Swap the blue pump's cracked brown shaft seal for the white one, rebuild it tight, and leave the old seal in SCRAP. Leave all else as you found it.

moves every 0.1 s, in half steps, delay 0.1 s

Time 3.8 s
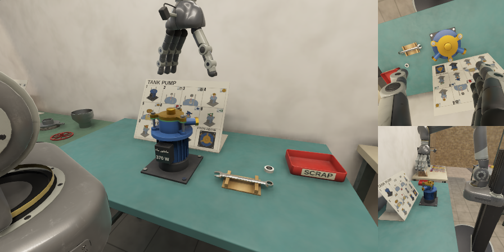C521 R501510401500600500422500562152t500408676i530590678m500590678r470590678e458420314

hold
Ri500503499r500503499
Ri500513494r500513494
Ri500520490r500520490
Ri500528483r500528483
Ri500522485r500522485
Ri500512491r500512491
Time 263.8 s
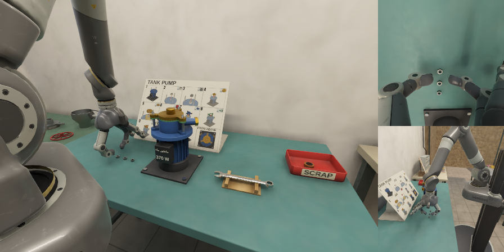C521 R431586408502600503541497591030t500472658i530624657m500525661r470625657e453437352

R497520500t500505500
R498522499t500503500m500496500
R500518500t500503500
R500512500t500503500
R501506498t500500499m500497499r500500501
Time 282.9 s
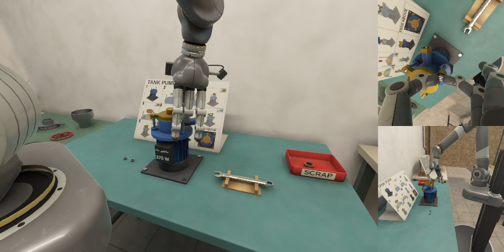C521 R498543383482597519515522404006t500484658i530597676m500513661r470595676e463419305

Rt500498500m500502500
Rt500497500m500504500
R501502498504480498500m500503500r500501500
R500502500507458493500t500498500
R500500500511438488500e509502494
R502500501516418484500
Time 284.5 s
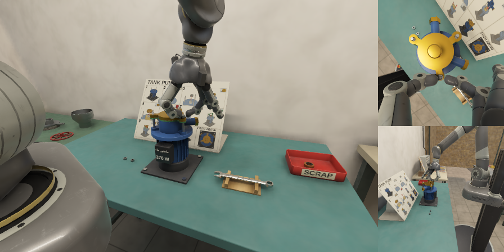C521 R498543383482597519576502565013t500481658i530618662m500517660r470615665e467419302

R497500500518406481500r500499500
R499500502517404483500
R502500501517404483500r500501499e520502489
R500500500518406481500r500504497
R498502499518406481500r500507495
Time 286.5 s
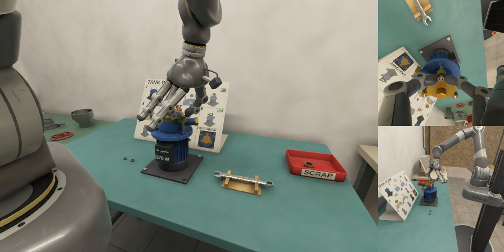C521 R498543383482597519424498435013t500480658i530625657m500517660r470620661e494430284

hold
Rt500505500m500495500e510508492
R500500500500502500500t500500499m500498498r500504496e517512490
R500502500498516503500t500502498i500496504m500495497r500502498e504502498
R497502500494534505500i500493506r500499500
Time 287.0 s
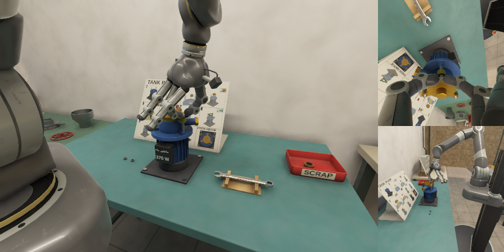C521 R498543383482597519422498437008t500483658i530625657m500515661r470620661e496431283

R499500502489558512500i500493506m500494497r500499501
R499500502486582517500t500503498i500494505m500494497r500499500
R500500503483592517500i500493505r500500499
R500500503482594519500m500493497r500499501
R500500503482596519500t500504498i500494504m500492496r500492505e444476539
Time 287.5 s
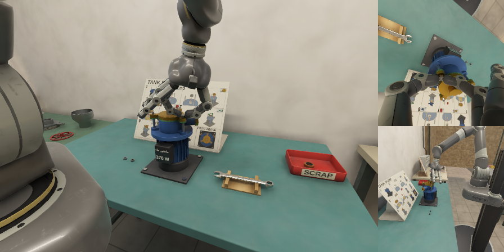C521 R497543383482596519403479513008t500483657i530613666m500514660r470616664e484424290

R500502503483596517500i500493505m500491496
R502502504483594517500t500505498i500492505m500490495r500495503
R503500502482594519500
R503500502482594519500i500495503r500505497
R503502502483594517500i500494503m500490495r500504497
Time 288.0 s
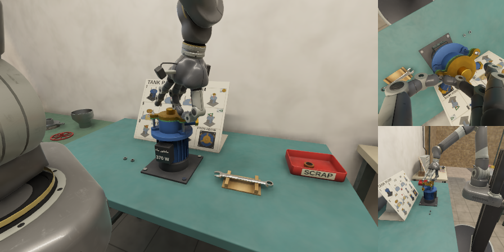C521 R497543383482597519451475583007t500483658i530605672m500514660r470605672e473421297

R504502501483594517500
R503502500482594519500
R502502501482596519500t500506497i500495502r500496502
R500502500482594519500r500494504
R499502502482594519500i500496502m500492497r500493504
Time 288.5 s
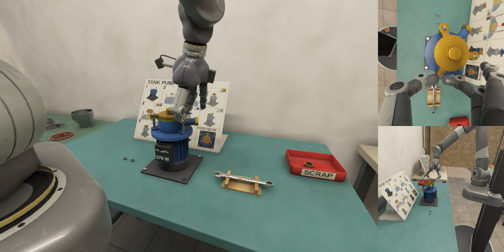C521 R498543383482597519542490590006t500483658i530598675m500512659r470606671e468419301

R499502502482594519500
R499502502483594517500
R499504502483596517500
R499504502482596519500t500507496m500494497r500498501
R499504502482594519500
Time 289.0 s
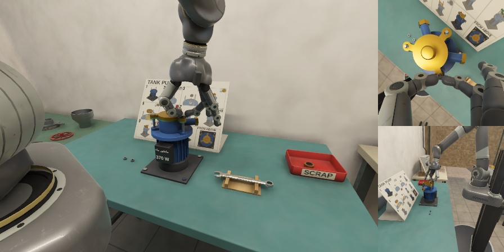C521 R498543383482597519597514519005t500483658i530595676m500511659r470600674e465419303

R500504503482594519500
R502504501483594517500
R502504501483594517500
R500502500483592517500
R502502501483590517500
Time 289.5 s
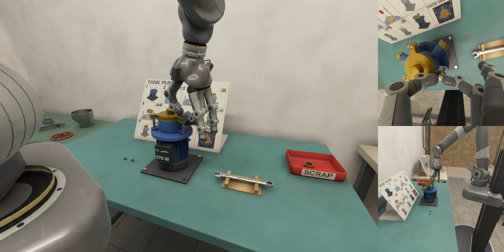C521 R498543382482597519569526433005t500483658i530595676m500512659r470599675e464419304

R500502503483592517500
R502502501487574515500
R502504501493534507500
hold
R502504501500500500500
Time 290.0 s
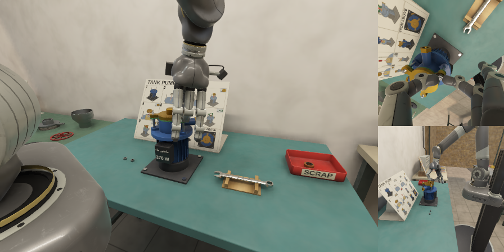C521 R498543383482597519515521403006t500483658i530595676m500513659r470599675e463419305

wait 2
Rt500504498m500496499
Rt500501500m500499500
R503504500500496500500t500499500m500501500
R503504500501492498500t500497500m500503500
R501502498503476495500e508502496
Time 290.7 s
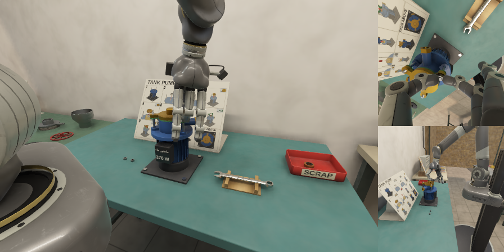C521 R498543383482597519516522404007t500483658i530595676m500513659r470599675e463419305

R500502500509456491500
R502500501512432486500
R500500500514412483500i500513493m500501500r500512493
R500500500517406483500i500517491r500515491
R500500500517408483500i500516491r500514491
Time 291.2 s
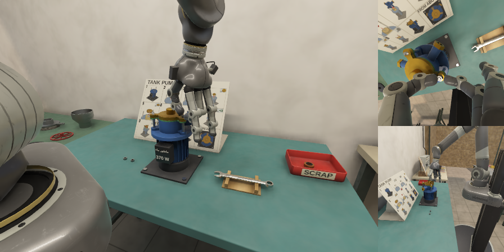C521 R498543383482597519576525440012t500481658i530605671m500516659r470608670e464419304

R500500500517406483500
R500500500517406483500i500504497r500504497
R502500501517408483500i500507495r500506495
R500500500517408483500r500505496e513502492
R500500500517406483500
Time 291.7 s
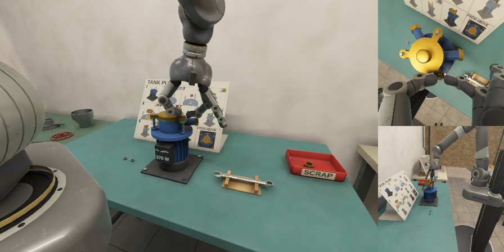C521 R498543383482597519595512528012t500480658i530618663m500516659r470618662e466419303

R500502500517406483500i500501499
R498500503517408483500i500502498r500501499
R499500502517408483500i500501499r500501499
R500500500518406481500i500502498
R500500500518404481500i500502498
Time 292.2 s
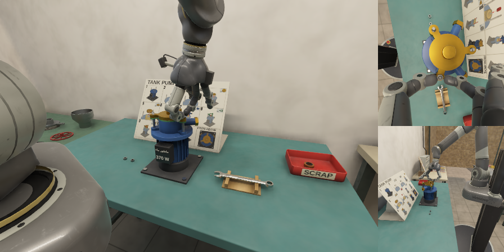C521 R498543383482597519535488593013t500480658i530617664m500516659r470620661e468420301

R500500500518402481500i500502498e518504488
R500500500518402481500i500501499
R500502500518402481500t500501500
R497502500517402483500i500502498r500501499
R498500499518402481500i500504497r500502498
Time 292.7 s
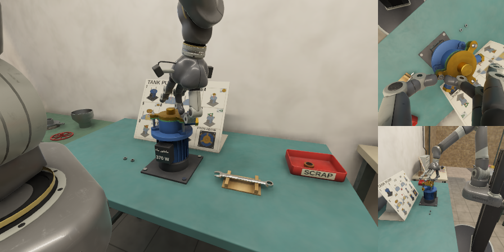C521 R498543383482597519450475583013t500480658i530613666m500516659r470620661e472420298

R500500500518402481500t500501500e530508477
R498500499513422485500
R500500500507462493500i500505496r500501500
Ri500505496m500501501r500501500
Ri500505496r500501499
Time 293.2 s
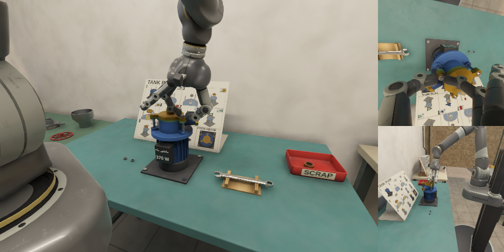C521 R498543383482597519408477531012t500481658i530618663m500516659r470623658e478422294

Ri500505496
Ri500504496m500495500r500501498
hold
Ri500502498m500495500
R500500500500502500500t500502499i500501499m500498498r500505495
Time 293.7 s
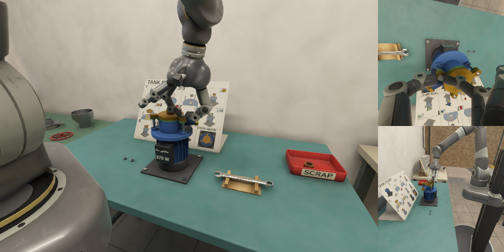C521 R497543383482597519408477532010t500481658i530624658m500515661r470619662e478422294

R500500500499512502500t500504498i500496503m500496497r500503498
R502500501494530505500i500493506r500501499
R502500501488554511500t500505498i500493506r500499501
R502500501484582516500i500493505m500495498r500497502
R500502500482598519500i500492506r500495504
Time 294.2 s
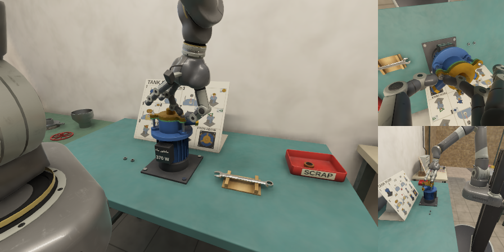C521 R498543383482597518432474569010t500481658i530617664m500514660r470619662e474421297

R497502500482600519500t500506497i500492505m500494497r500495504
R499502502482600519500i500492505m500493497r500493505
R500502500482598519500t500506497i500492505m500493497
R500502500483596517500i500493504m500493497r500495503
R500502500483596517500t500505498i500493504m500492497r500494504
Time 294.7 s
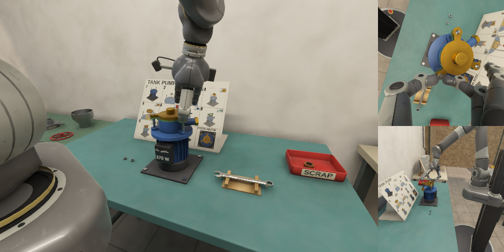C521 R498543383482597518514484598006t500483657i530606670m500513659r470611668e469420300

R500502500482596519500t500506497i500493504m500492496r500493504
R500502500483596520500i500493503r500493504
R500502500483596517500i500495503m500492497r500495503
R500502500482596519500i500497502r500495503
R502502501482596519500
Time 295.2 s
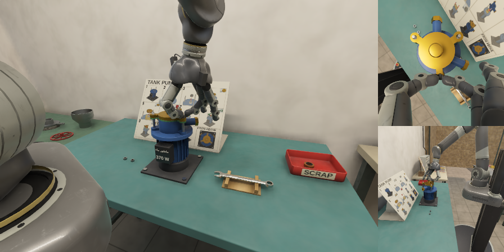C521 R498543383482597519589507546006t500483658i530597675m500512659r470602673e466419303

R502502501483594517500
R499502502483592517500
R500502503483592517500
R500502503483590517500
R502502501488566514500
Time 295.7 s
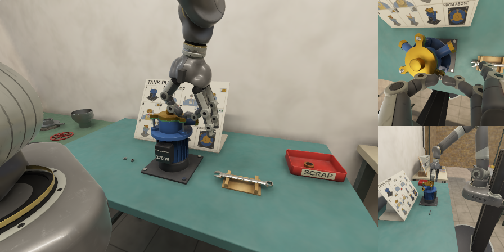C521 R498543382482597519586524456005t500482658i530596676m500511659r470599675e464419304

R502502501495528507500
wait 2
Rt500505497m500496498
Rt500501499m500499499
Rt500499500m500501500
Rt500497500m500502500
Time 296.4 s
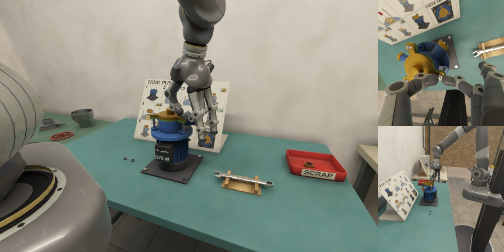C521 R498543382482596519574526438006t500482658i530596676m500512658r470599675e464419304

Rt500496500m500504500
hold
Ri500508496m500504501r500507496
Rt500500499i500517490r500514491
Rt500501500i500521487m500502501r500519487
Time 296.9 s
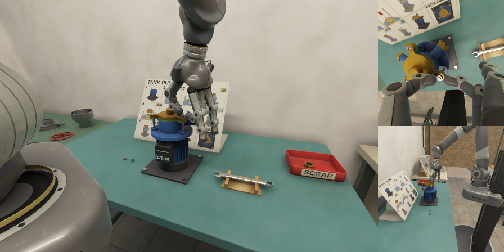C521 R498543383482597519574526438014t500479658i530600675m500516659r470602673e464419304

Ri500519487r500517488
Ri500513490m500501501r500512491
Ri500507494r500507494
Ri500503497
R497494500i500504496
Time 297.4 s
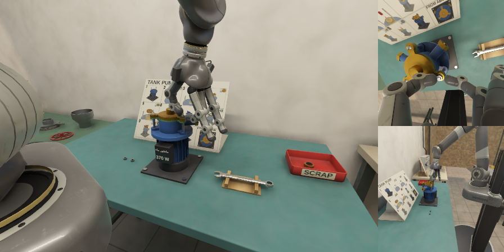C521 R498543383482597519574526438015t500480658i530621660m500518660r470623659e464419304

R489468505500494497500r500503497
R476446510502482494500r500504496
R445446520504462488500
R418458530504442483500r500505496
R403474537503430482500
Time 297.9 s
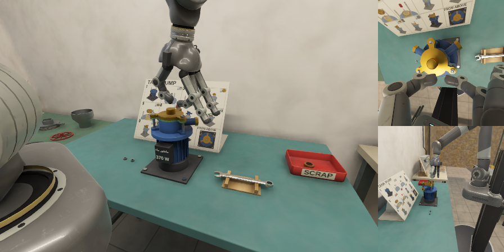C521 R489533386485597517587521456015t500480658i530621660m500518660r470622660e455417302

R402490539504422481500r500503497
R407504535503418482500
R411516533500416483500
R415532534500418483500
R419546531499418484500e553510542
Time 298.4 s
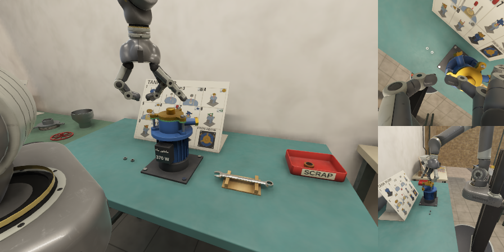C521 R463533396493599510595503532015t500480658i530621660m500518660r470625656e450417303

R424562528498418486500
R436574526498424489500
R442588520497432490500
R452596516496444492500
R466602513498468496500
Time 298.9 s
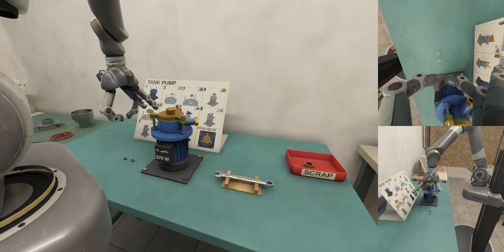C521 R444554403500600504548497587014t500480658i530621660m500518660r470625656e467424322

R477604508501488498500
R488602504
R494594501
R498574499e504534549
R502550497
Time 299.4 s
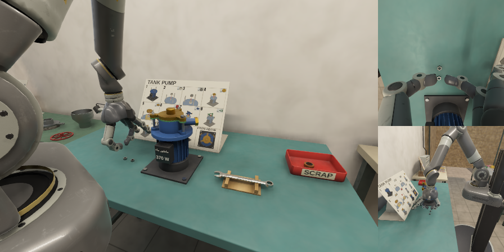C521 R439581405501600503539497592014t500480658i530621660m500518660r470625656e471436345

R505524496
hold
R503500500
hold
hold
hold
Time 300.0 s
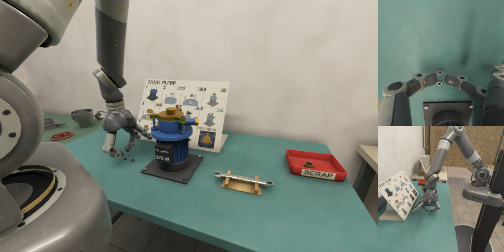C521 R439586404501600503539496592014t500480658i530621660m500518660r470625656e472440350

hold
R500508500500506500500
R498516499500512500500
R497520500
R498522499
R500518500
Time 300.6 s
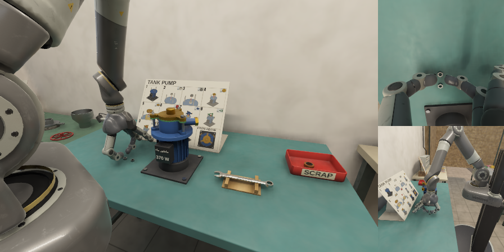C521 R439589404502600503544496590014t500480658i530621660m500518660r470625656e471441352

R500512500500500500500
R500506500
hold
hold
Rt500504500i500504497m500496500
Rt500505500m500495500
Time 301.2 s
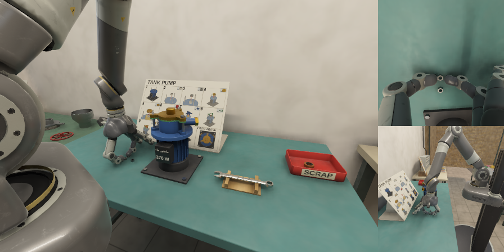C521 R439592404502600503545496589014t500480658i530621660m500518660r470625656e470443354

Rt500505500m500495500
Rt500504500m500495500
Rt500500499m500498499r500499501
Rt500502498i500497503m500495497r500496503
Ri500494505r500493506
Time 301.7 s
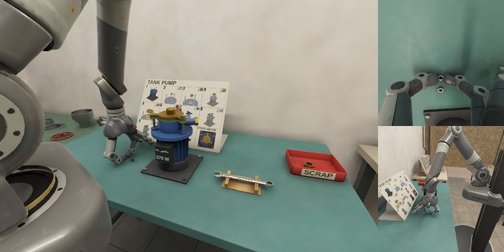C521 R439592404502600503545496589006t500484659i530624657m500514661r470625656e470443354

Ri500494505m500495498r500493506
Rt500503498i500495504r500493505
Rt500504498i500493505m500494497r500492506
Ri500492506m500493497r500492506
R501498498t500505497i500492506m500492496r500492505
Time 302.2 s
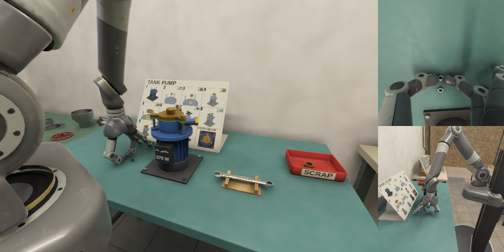C521 R439592404502600503545496589006t500484658i530617663m500513660r470615665e470443354

R501486498500498500500i500492505r500492505
R500468500500494500500t500506497i500493504m500491495r500492505
R504442501500480500500i500494503m500490495r500492505
R507420500498466499500i500493504r500492504
R513406502498454499500i500493504
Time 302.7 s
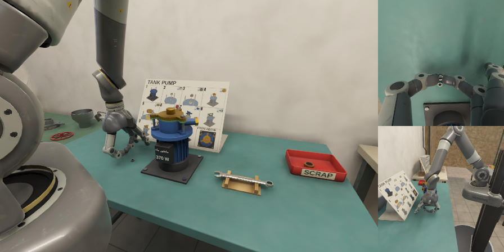C521 R439584404501600504538496593005t500484658i530605671m500512660r470603672e472439349

R518400503497444500500i500493503r500496502e527468433
R528406502497438500500r500497501e529476437
R535414502497436500500i500497501r500497501
R540420501496436499500
R548426504496436499500
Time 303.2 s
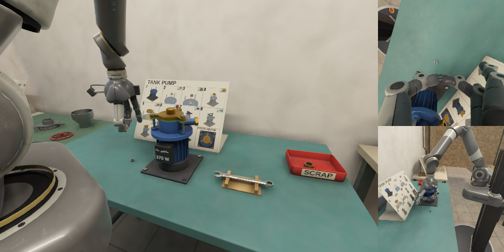C521 R447556405500600503479497598005t500483658i530596675m500512660r470595676e478429327

R554432503497434500500
R561436504497434500500e532500461
R568442504498434499500e547510467
R580450505498434499500e552516471
R591456505497434500500
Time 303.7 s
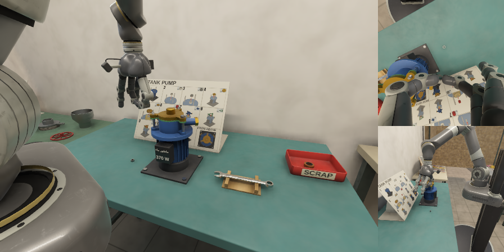C521 R463538406499600502424498565005t500483658i530596676m500512660r470595676e488429316

R599464506497434500500
R603480506500440500500
R599498506500452500500
R571520503498470499500
R535532502500484497500
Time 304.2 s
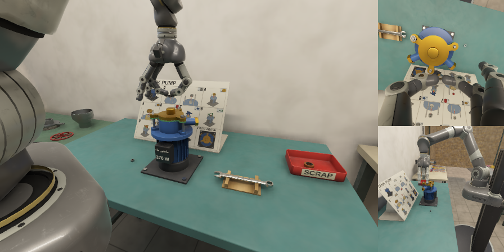C521 R490533407497600501401497517005t500483658i530595676m500512660r470594676e501436312

R510520502
hold
hold
R500500500500500500500
hold
hold
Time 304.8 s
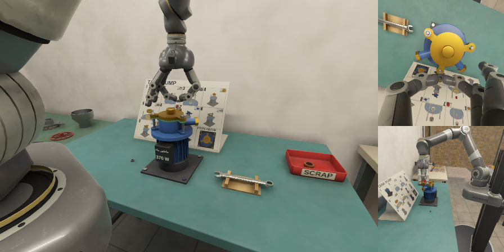C521 R492536407498600500401498512005t500483658i530595676m500512660r470594676e502437313

hold
R500508497
R501516496
R501518498
R500518500
R500516500
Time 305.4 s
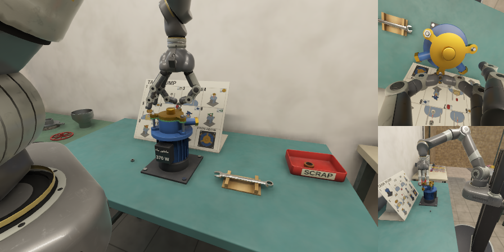C521 R492539407498600500401498512005t500483658i530595676m500512660r470594676e503438314

R500510500
R500504500
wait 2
Rt500503498m500495498
Rt500499500m500499500
Rt500498500m500502500
R500502500497500500500t500497500m500503500
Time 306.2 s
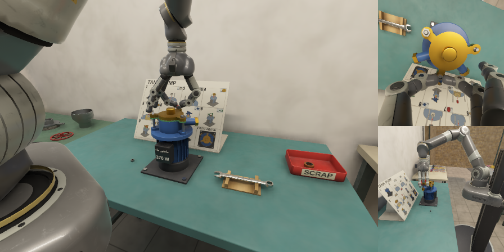C521 R492541407498600500401498512006t500483658i530595676m500512660r470594676e503438314

R502502501487500505500t500497500i500504498m500505500r500504498
R504502505474500509500i500515492r500515492
R504504508469500510500t500499500i500520488r500517491
R501504506470500508500i500519488r500520488
R499502502481500503500i500514490r500516489
